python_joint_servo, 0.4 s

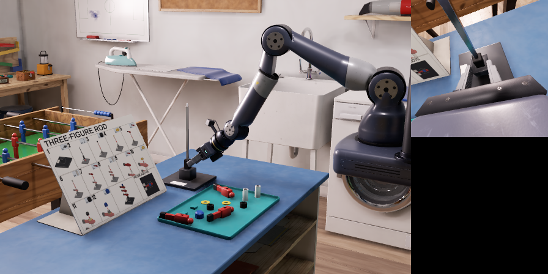R joints -14 73 78 -156 23 -15, 694 117 824, 77 2 -64, 3 -100 0, 34. Torso joints 588. Base. Camera -308 1640 1407, 51 -82 -26, -85 -53 0
arm.servo_j([-0.237, 1.279, 1.363, -2.722, 0.403, -0.254])
arm.gripper.move(0.034)
torso.move(0.588)
base.move(0.000, 0.000, 0.000)

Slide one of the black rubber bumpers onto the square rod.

arm.servo_j([-0.299, 1.170, 1.593, -2.735, 0.503, -0.186])
